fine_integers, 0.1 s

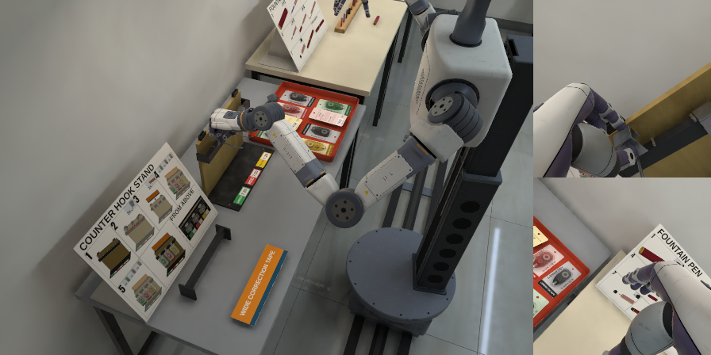R 349 -520 357, 0 0 -100, 100 0 0, 96, tips 15 -12 123, 21 106 124, 4 106 125, -13 107 122, -28 104 102. L 699 145 261, 39 -9 -92, -89 19 -40, 8, tips 15 -30 124, 15 -61 125, 6 -45 63, -10 -42 56, -22 -42 51. Base. Camera 343 1162 1182, 14 -68 -72, -98 -19 0
34873,-51963,35687,-22209,-22212,28,9600,1492,-1203,12306,2112,10565,12424,394,10633,12532,-1255,10668,12163,-2815,10436,10223,69901,14466,26066,-17881,22121,-4667,810,1518,-2993,12398,1546,-6114,12506,646,-4492,6275,-995,-4215,5629,-2175,-4157,5144,0,0,0

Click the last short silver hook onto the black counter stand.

34832,-51900,35729,-22213,-22218,6,9600,1492,-1200,12307,2112,10562,12425,393,10631,12533,-1256,10666,12164,-2815,10434,10224,70278,14130,25869,-17965,22037,-4727,0,1580,-3997,12145,1739,-5086,12197,640,-4513,6324,-1044,-4167,5677,-2115,-4082,5211,4,-3,-3
